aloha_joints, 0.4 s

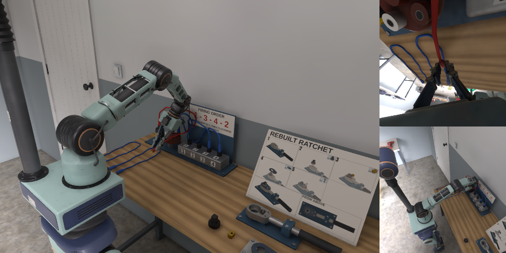R joints 0 65 22 66 2 71 7, 534 210 75, -40 28 -87, 3 -95 -32, 14. Torso joints 452. Base. Camera -338 -742 737, 70 59 -40, 65 -76 1
[-0.003, 1.132, 0.389, 1.151, 0.030, 1.244, 0.128, 0.10, 0.452, 0.000, 0.000, 0.000]

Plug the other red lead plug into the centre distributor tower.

[-0.025, 0.869, 0.361, 1.448, -0.015, 0.942, 0.187, 0.00, 0.452, 0.000, 0.000, 0.000]
